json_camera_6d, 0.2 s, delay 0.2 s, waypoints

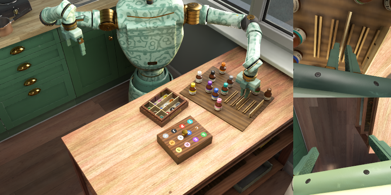R -352 -247 1549, 5 70 71, 72 47 -51, 110. L 514 -15 1637, 4 70 72, 70 49 -51, 13. Base. Camera 1237, -4 -71 -71
{"right": {"position": [-0.352, -0.247, 1.549], "rotation": [0.690, -0.538, 0.484, 0.722, 0.470, -0.508], "gripper": 0.110}, "left": {"position": [0.514, -0.015, 1.637], "rotation": [0.709, -0.523, 0.473, 0.704, 0.489, -0.515], "gripper": 0.013}, "base": [0.000, 0.000, 0.000]}

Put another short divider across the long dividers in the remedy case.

{"right": {"position": [-0.352, -0.247, 1.548], "rotation": [0.688, -0.540, 0.485, 0.724, 0.467, -0.507], "gripper": 0.110}, "left": {"position": [0.517, 0.003, 1.655], "rotation": [0.709, -0.522, 0.474, 0.704, 0.487, -0.517], "gripper": 0.013}, "base": [-0.001, 0.000, 0.000]}
